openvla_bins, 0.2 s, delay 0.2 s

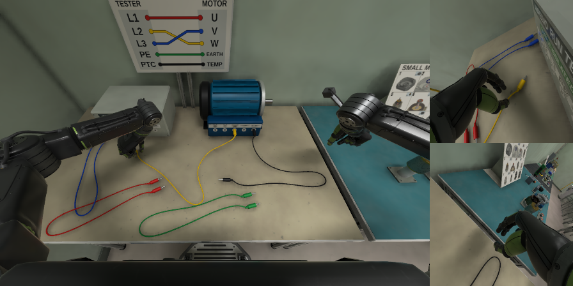R 438 -6 568, -2 56 83, 95 -23 19, 21, tips 15 29 124, 24 65 125, 7 65 125, -10 40 66, -22 39 60. L -330 35 652, -6 58 81, 92 -28 26, 21, tips 15 -29 125, 23 -65 125, 6 -64 125, -10 -41 66, -22 -39 60. Base. Head 0 52. Camera 585, 0 -62 -79

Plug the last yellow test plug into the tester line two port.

128 128 128 128 128 128 56 128 128 128 128 128 128 128 128 128 128 128 128 128 128 128 128 129 127 128 128 128 55 128 128 128 128 128 128 128 128 128 128 128 128 128 128 128 128 128 128 128 128
